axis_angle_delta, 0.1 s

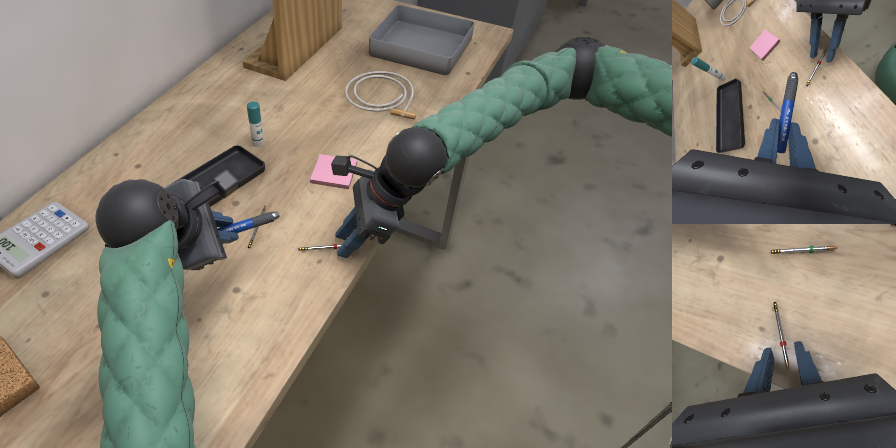R 708 92 17, 37 33 -87, 67 -75 0, 30. L 810 249 116, 13 -64 -75, -77 42 -49, 15. Camera 338 586 735, 42 -53 -74, -79 -62 0

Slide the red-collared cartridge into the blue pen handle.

right position: 0.0 0.0 -0.1; rotation: -0.70 0.66 -0.27 0.1; gripper: 0.0
left position: 0.1 -0.3 0.1; rotation: -0.09 -0.39 -0.92 1.7; gripper: 0.0
